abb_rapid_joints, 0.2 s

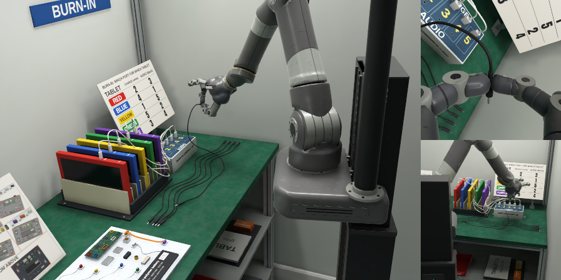R joints 68 25 10 118 -58 -25 71, 489 -510 247, 69 -39 -61, 29 -63 72, 0, tips 0 -13 158, 30 96 176, 0 10 160, -30 96 176. Torso joints 785. Base. Camera 108 1139 854, 19 -89 -41, -98 -18 -6
MoveAbsJ [68.1,25.2,10.2,117.8,-58.3,-25.5,71.1], vmax, fine, tool0;
g_MoveTo 0.1;
Set_thumb [0.0,-13.0,158.1];
Set_index [30.3,95.5,175.8];
Set_middle [0.0,10.4,160.4];
Set_ring [-30.3,95.6,175.7];
Set_torso [784.8];
Set_base [0.0,0.0,0.0];

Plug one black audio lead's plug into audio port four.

MoveAbsJ [73.1,33.5,13.7,116.4,-48.5,-40.2,75.5], vmax, fine, tool0;
g_MoveTo 0.0;
Set_thumb [0.0,3.0,147.1];
Set_index [30.3,95.2,175.9];
Set_middle [0.0,-15.6,141.4];
Set_ring [-30.3,95.2,175.9];
Set_base [0.1,0.0,0.0];
